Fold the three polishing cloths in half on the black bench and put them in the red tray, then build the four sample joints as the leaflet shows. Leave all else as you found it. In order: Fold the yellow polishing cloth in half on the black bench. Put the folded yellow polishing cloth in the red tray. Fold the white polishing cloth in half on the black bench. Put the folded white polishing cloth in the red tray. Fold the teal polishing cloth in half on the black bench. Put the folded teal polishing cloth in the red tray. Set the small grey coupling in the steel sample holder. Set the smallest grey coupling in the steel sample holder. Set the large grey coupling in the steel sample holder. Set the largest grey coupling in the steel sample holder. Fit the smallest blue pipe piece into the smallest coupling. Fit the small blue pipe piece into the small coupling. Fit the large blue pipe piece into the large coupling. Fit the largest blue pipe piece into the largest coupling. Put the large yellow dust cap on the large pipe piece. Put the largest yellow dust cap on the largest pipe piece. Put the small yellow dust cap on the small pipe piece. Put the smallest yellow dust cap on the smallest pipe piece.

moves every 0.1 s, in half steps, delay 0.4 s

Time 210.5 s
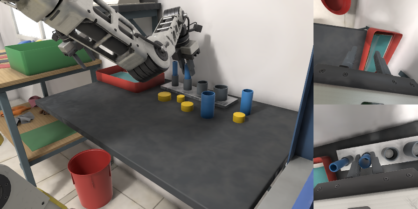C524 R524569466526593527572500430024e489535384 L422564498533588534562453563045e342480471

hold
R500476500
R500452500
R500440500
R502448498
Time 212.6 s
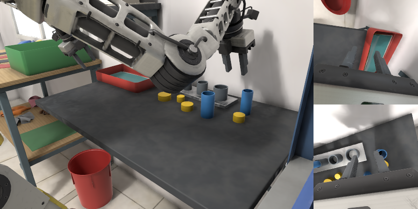C524 R557557424529593525565500424042e504531355 L422564498533588534562453563045e341480471

R498522498
R498508500
hold
hold
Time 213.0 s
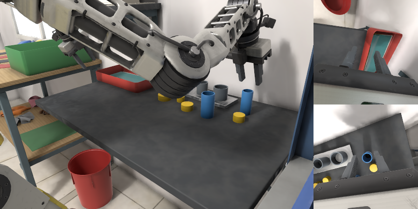C524 R563563417529593524564500423042e504531349 L422564498533588534562453563045e341480471

R500516500
R500530500
R500536500
R500536500
R500536500
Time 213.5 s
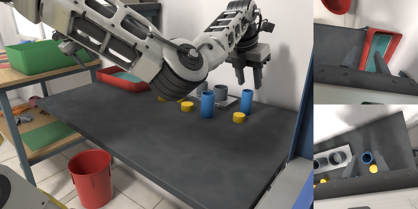C524 R562565417529593524564500423042e503532348 L422564498533588534562453563045e341480471

R500534500
R500528500
R500522500
hold
